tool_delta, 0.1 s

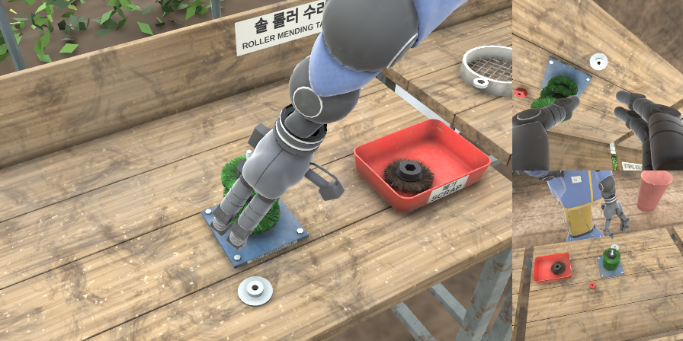R -30 568 541, -35 92 18, -58 -6 -82, 60, tips 0 -42 177, 15 40 178, -15 40 179. Base. Camera 746, -3 67 74, 100 4 0

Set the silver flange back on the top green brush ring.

R524506541498501500501t500500500i500500500m500500500 B500500500
